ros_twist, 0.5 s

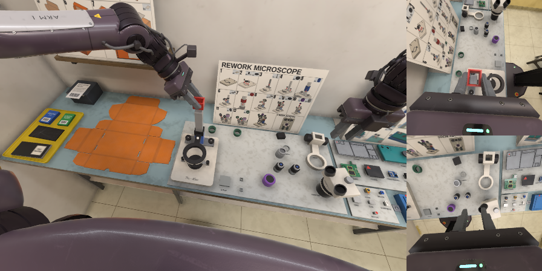R 475 -347 265, 0 0 -100, 0 -100 0, 31. L 534 97 275, 0 -58 -82, -100 0 0, 30. Base. Camera 127 11 672, 56 9 -82, 16 -99 0

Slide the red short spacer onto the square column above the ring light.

right_twist: {linear: {x: 0.000, y: 0.000, z: 0.000}, angular: {x: 0.00, y: 0.00, z: 0.00}}
right_gripper: {position: 0.031}
left_twist: {linear: {x: 0.000, y: 0.001, z: -0.036}, angular: {x: 0.00, y: 0.00, z: 0.00}}
left_gripper: {position: 0.019}
cmd_vel: {linear: {x: 0.000, y: 0.000}, angular: {z: 0.000}}
